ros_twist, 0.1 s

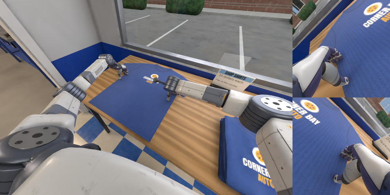R 613 63 16, 0 0 -100, 99 -15 0, 60, tips 15 9 124, 21 84 125, 4 85 125, -12 85 122, -27 87 109. L 678 497 16, 1 0 -100, -99 15 -1, 60, tips 15 -9 125, 21 -84 125, 4 -84 125, -12 -85 122, -27 -87 109. Base. Head 24 49. Camera 120 31 532, 60 27 -75, 41 -91 0

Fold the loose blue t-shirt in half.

right_twist: {linear: {x: 0.000, y: 0.000, z: 0.000}, angular: {x: 0.00, y: 0.00, z: 0.00}}
right_gripper: {position: 0.048}
right_thumb: {thumb_x: 0.009, thumb_y: 0.095, thumb_z: -0.010}
right_index: {index_x: 0.000, index_y: -0.049, index_z: 0.000}
right_middle: {middle_x: 0.000, middle_y: -0.027, middle_z: -0.006}
right_ring: {ring_x: 0.000, ring_y: -0.029, ring_z: 0.000}
right_little: {little_x: 0.000, little_y: -0.034, little_z: 0.000}
left_twist: {linear: {x: 0.000, y: 0.000, z: 0.000}, angular: {x: 0.00, y: 0.00, z: 0.00}}
left_gripper: {position: 0.045}
left_thumb: {thumb_x: 0.008, thumb_y: -0.122, thumb_z: -0.021}
left_index: {index_x: 0.000, index_y: 0.065, index_z: -0.005}
left_middle: {middle_x: 0.000, middle_y: 0.036, middle_z: -0.006}
left_ring: {ring_x: 0.000, ring_y: 0.029, ring_z: 0.000}
left_little: {little_x: 0.000, little_y: 0.030, little_z: 0.000}
cmd_vel: {linear: {x: 0.000, y: 0.000}, angular: {z: 0.00}}
head: {pan: 0.00, tilt: 0.00}
